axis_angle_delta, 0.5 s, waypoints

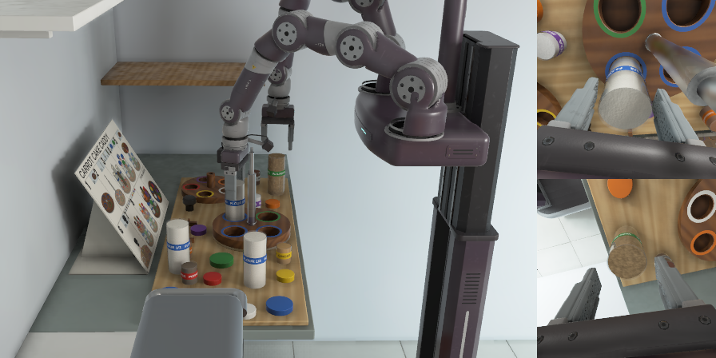R 345 -290 168, 0 0 -100, 100 -7 0, 68. L 469 -51 122, 0 0 -100, 27 96 1, 68. Base. Camera 436 1548 798, -3 -93 -37, -100 3 1

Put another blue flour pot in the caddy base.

right position: 0.0 0.0 0.0
left position: 0.3 1.5 6.8
base: 0.0 0.0 0.0
